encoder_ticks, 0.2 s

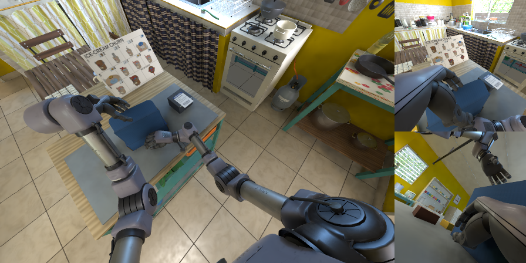R joints 26 -7 64 88 -70 -85, 575 56 49, 19 81 -55, 24 50 83, 12, tips 15 34 124, 22 60 125, 5 60 126, -12 61 121, -31 61 109. L joints 49 -17 92 13 -105 25, 628 45 299, -12 -54 -83, -99 7 10, 61, tips 15 -9 124, 24 -84 125, 5 -85 125, -14 -85 121, -36 -85 110. Torso joints 491. Base. Camera 215 -33 725, 41 -24 -88, -51 -86 0
2346,1971,2775,3044,1257,1077,12,15,34,124,22,60,125,5,60,126,-12,61,121,-31,61,109,2607,1855,3097,2190,855,2337,61,15,-9,124,24,-84,125,5,-85,125,-14,-85,121,-36,-85,110,491,0,0,2048

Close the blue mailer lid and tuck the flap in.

2346,1971,2774,3044,1258,1076,12,15,33,124,21,61,125,5,60,126,-12,61,122,-31,61,109,2604,1843,3093,2169,844,2286,61,15,-8,124,24,-84,125,5,-84,125,-14,-85,121,-36,-85,110,491,0,0,2048
